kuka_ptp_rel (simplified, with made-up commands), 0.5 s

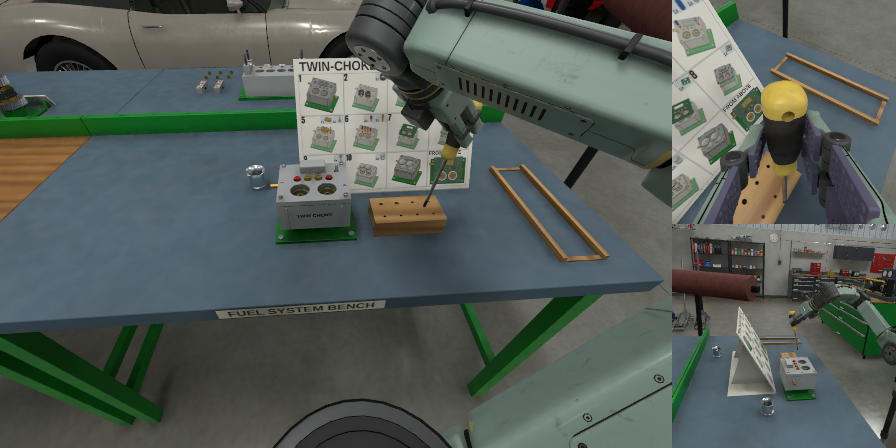R joints 64 120 -64 117 79 -103 -87, 721 -79 1094, 58 -49 -66, -64 -77 0, 32. Torso joints 584. Base. Head 13 45. Camera 235 18 1316, 69 15 -70, 22 -98 0

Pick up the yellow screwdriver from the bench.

PTP_REL {A1 -0.71, A2 -6.88, A3 -0.39, A4 16.26, A5 -20.31, A6 8.33, A7 -2.19}
GRIP(21.7)
